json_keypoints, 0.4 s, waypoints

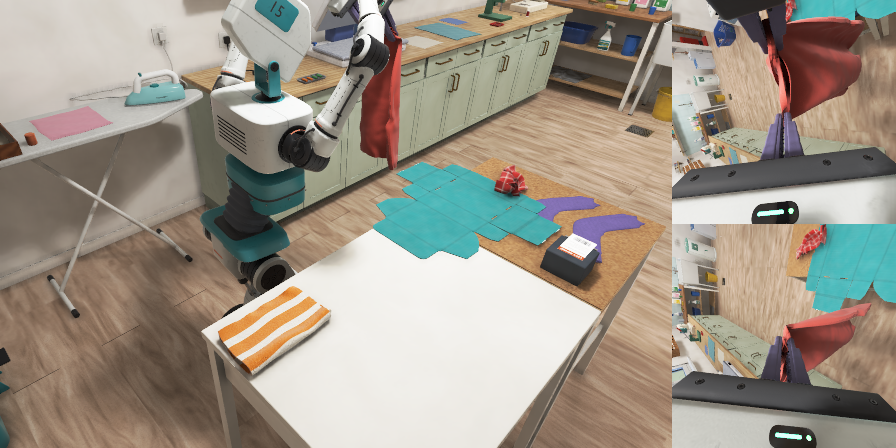R 532 -62 695, 65 8 -75, -75 -8 -66, 9. L 533 65 695, 66 -9 -75, -75 0 -66, 4. Base. Camera -671 -1196 1099, 53 61 -59, 77 -64 3
{"right": {"points": [454.0, -72.4, 785.8, 543.1, -61.1, 705.0, 521.4, -63.6, 685.9]}, "left": {"points": [453.5, 76.1, 784.3, 523.9, 65.2, 687.0, 541.5, 65.1, 702.6]}, "base": [0.0, 0.0, 0.000]}

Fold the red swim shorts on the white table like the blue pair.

{"right": {"points": [451.8, -71.8, 786.6, 540.3, -61.2, 705.2, 521.2, -63.2, 688.2]}, "left": {"points": [451.8, 76.4, 784.9, 523.8, 65.5, 689.0, 538.7, 65.4, 702.3]}, "base": [51.8, 0.0, 0.001]}
